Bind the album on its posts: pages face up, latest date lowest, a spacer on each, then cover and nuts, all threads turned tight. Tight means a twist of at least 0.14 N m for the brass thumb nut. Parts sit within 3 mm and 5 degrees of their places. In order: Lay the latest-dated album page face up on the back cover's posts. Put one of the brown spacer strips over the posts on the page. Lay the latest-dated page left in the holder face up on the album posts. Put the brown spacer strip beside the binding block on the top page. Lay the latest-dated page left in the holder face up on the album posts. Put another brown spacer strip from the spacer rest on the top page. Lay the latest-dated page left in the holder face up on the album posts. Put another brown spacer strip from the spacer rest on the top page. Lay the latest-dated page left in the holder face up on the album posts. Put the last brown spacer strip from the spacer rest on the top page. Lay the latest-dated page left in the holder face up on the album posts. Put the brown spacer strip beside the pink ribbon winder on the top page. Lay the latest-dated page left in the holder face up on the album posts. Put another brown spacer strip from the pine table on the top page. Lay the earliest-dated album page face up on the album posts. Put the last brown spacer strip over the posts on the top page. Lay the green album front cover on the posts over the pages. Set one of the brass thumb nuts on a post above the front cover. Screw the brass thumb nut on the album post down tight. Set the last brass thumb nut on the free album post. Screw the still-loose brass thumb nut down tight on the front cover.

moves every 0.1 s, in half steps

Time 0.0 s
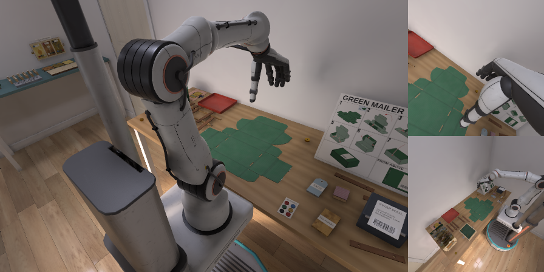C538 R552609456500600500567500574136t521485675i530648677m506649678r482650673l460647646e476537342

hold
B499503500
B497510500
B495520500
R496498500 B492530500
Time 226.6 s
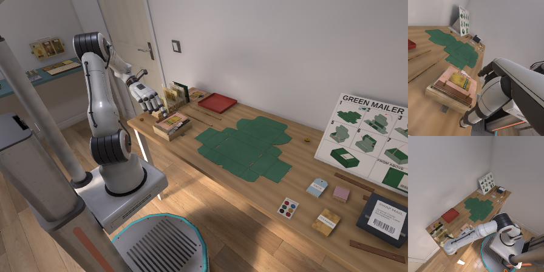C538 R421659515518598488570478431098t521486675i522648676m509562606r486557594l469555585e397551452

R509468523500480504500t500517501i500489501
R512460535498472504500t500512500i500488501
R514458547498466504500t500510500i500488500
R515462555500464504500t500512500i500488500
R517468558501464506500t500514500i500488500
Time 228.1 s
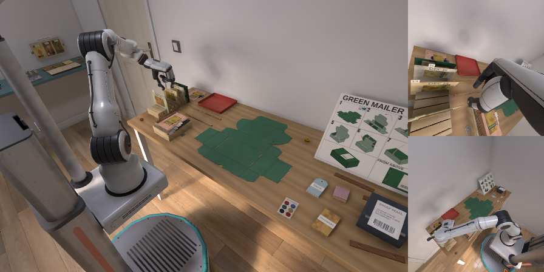C538 R434642563509600498598492519015t522540677i522590678m509562606r486557594l469555585e402551452

R520498566503464506500t500511500i500494500
R520500568503464506500t500502500
R520502566503464506500t500505498i501493498m500500499r500500499l501500499
R520504566503464506500t499502500i500498500m499500500r499500500l501500500
R520508566503464506500t500505499i501496499m500500499r500500499
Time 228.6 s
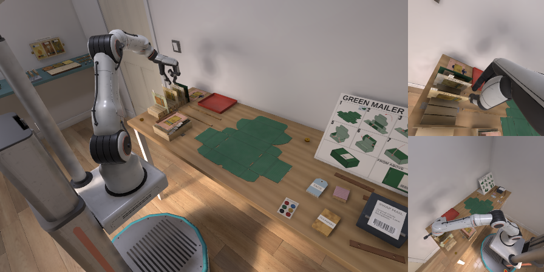C538 R439642581504600498586497551000t522550676i523580677m509562605r486557593l470555584e407556459

R520512562503464506500t501510497i501491497m500500496r500501497l500501497
R517514556505468505500t500501500i500501500m500500501r500500501l500500501
R513510543505476505500t500502500i500499500m500500501r500500501l501500500
R507508525504484503500t500505499i501495499m500500497r500501497l501500498
R505504511t501511496i502489496r500500496
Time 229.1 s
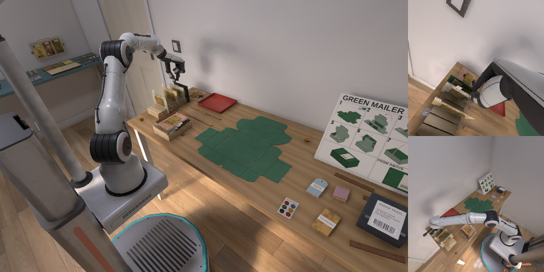C538 R443646595501600499570500571000t522556675i524576677m509562604r486557593l470556583e412562466

Rt500496501i499506501m500500502r500500501l500500501
R500498498502500502500m500500503
Rt499495502m500500503
Ri499502501m500500501l500500501
hold
hold
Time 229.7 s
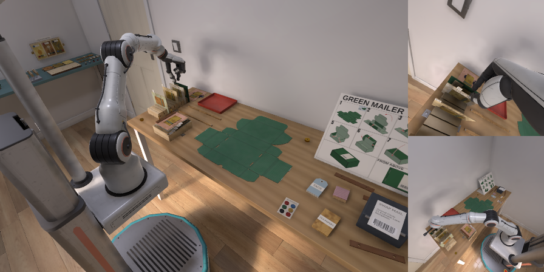C538 R443646596500600500570500572000t521552677i523581678m509562605r486557593l470556584e412562466

R500498496
R498498496
hold
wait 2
R502508496
R501518494
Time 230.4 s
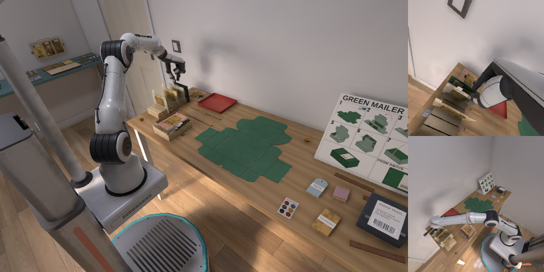C538 R443647595500600500570500572000t521552677i523581678m509562605r486557593l470556584e412562466

R501530494
R500534496
R500536496
R500532496
R500524496
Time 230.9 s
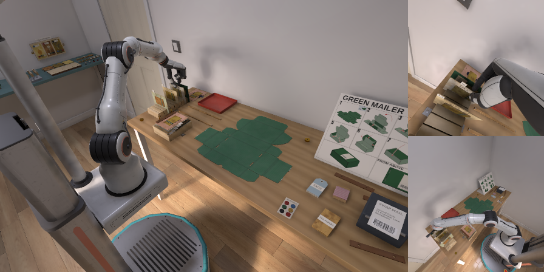C538 R443656595500600500570500572000t521552677i523581678m509562605r486557593l470556584e413564467

R500514498
R500504498
hold
hold
Rt500503500i500497500
Rt500505500i500495500
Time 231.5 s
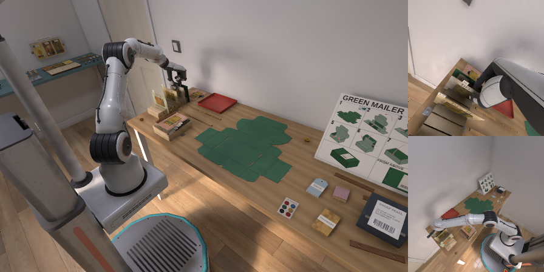C538 R443659595500600500570500572000t521552677i523581678m509562605r486557593l470556584e413564467

Rt500505500
Rt500505500i500499500
Rt501502499i501496499
R500492496t501511496i502486495m500500497r500500498l501500498
R502482496t503522491i505475490m500499495r500500496l501501496
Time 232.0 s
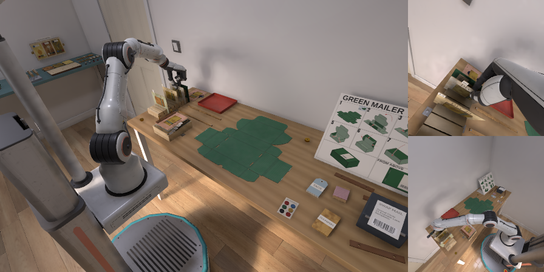C538 R443658595500600500570500572000t522558676i523578678m509562605r486557593l470556584e413564467

R500458498t503529487i506468485r500500496
R500432498m500500495r500500496l501501496
R500414496i503469485m500500495r500500496l501501497
R500404496498500500500r500500496l501501497
R502392498m500500496r500501496l500501497
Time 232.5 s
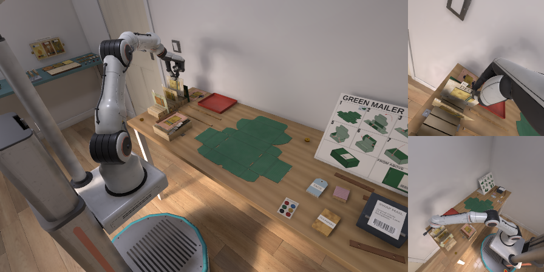C538 R443640595500600501570500572000t521560675i523576678m509561597r486557586l470557578e412561464

R500400496m500500496r500501496l500500497
R500420496m500500496r499501496l500501497
R500442496m500501496r499501496l500501497
R502470498
Rm500501497r500502498l500501498
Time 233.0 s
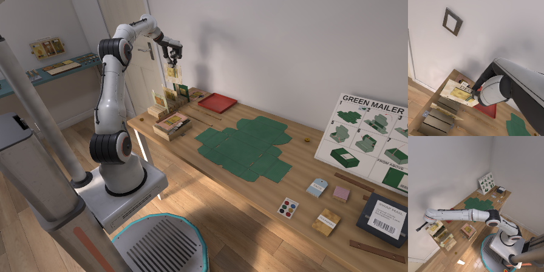C538 R443622595500600500570500572000t521560675i523576678m509563591r486559581l469559573e412560463

hold
hold
R502494486500504504500t504527488m500501499r499502499
R505490473499510508500
R509486455500516514500
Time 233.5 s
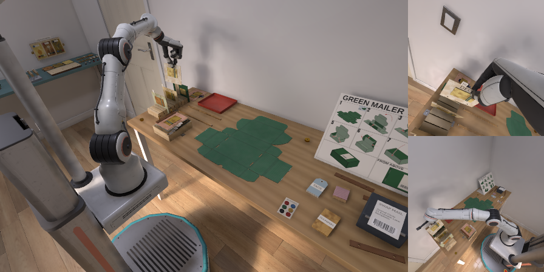C538 R443621593497600500572502569000t521560675i523576678m509564589r485561579l469560572e412559462

R511486440498520520500
R514484430499524524500
R515488426497526525500
R515494422497526525500
R513498422497526525500
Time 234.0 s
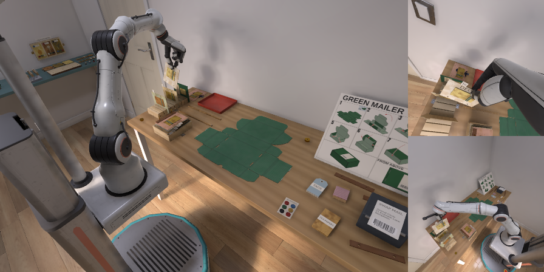C538 R445619575476597502583519552000t521560675i523576678m509564589r485561579l469560572e415549449

R515500422495526527500
R515502422495526527500
R514506420495526527500
R512506420497526525500
R513510422497526525500
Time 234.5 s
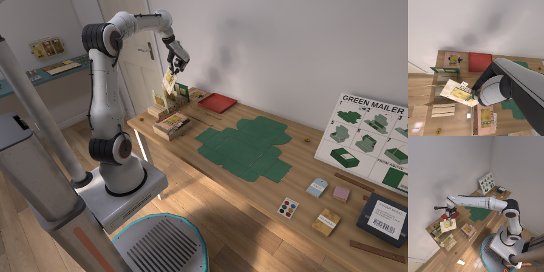C538 R448620555455589510586541530000t521560675i523576678m509564589r485561579l469560572e416542435

R515514422495526525500t505526488
R515516422495526525500
R513516422495524525500
R510520420497526527500
R511524424497526527500
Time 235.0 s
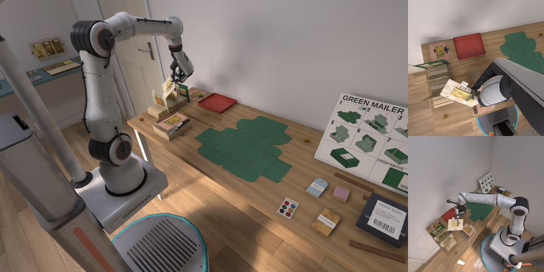C538 R451624535439576521579561508000t521560675i523576678m509564589r485561579l469560572e416538422

R511526424497524525500
R511530426495524525500
R511534428495526525500
R510536430497526525500
R508540431497524525500
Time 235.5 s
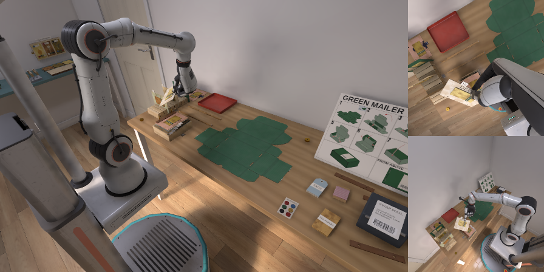C538 R453631516430561537561578489000t521560675i523576678m509564589r485561579l469560572e414536413

R508544433497524525500
R507550439497524525500
R505554441497526525500
R506558447495526525500
R504560451497524525500
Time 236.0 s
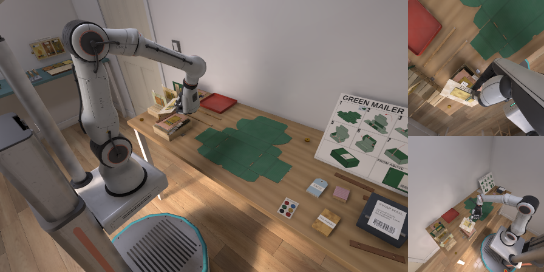C538 R455645501428544554536590475000t521560675i523576678m509564589r485561579l469560572e416536411

R503560459497524523500
R502558466496522521500
R501544476498516514500
R500528484499510508500
R499512492498506504500
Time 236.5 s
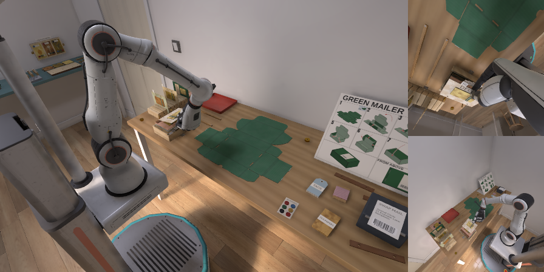C538 R456657494432533566515594469000t521560675i523576678m509564589r485561579l469560572e424538414

hold
hold
hold
Rt505526489i506468485
hold
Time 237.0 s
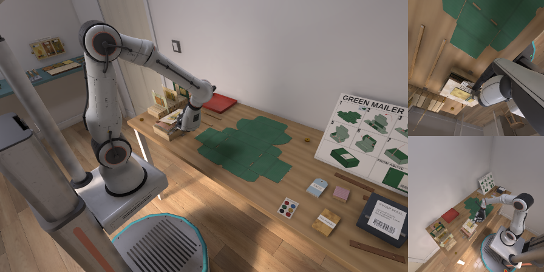C538 R456658493432533566514594468000t521560675i523576678m509564589r485561579l469560572e424538414

R500500500
hold
hold
hold
R493496505
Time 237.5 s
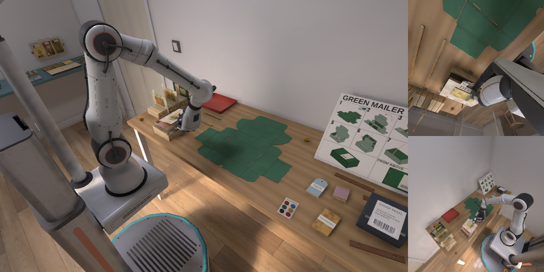C538 R456658494432533566515594468000t522560675i524576678m509564589r485561579l469560572e424538414

R483492512
R474490521
R469492526
R471496524
R478502517
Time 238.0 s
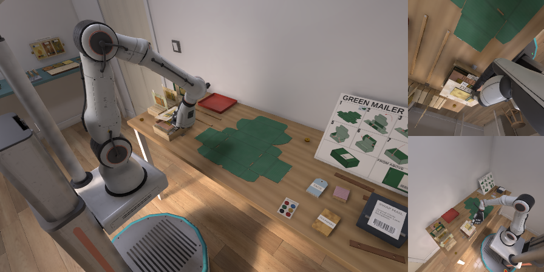C538 R449657500432533566515594468000t522560675i524576678m509564589r485561579l469560572e421537414

R487506512500500502500
R493508507
R497508504
R494510503
R494512503
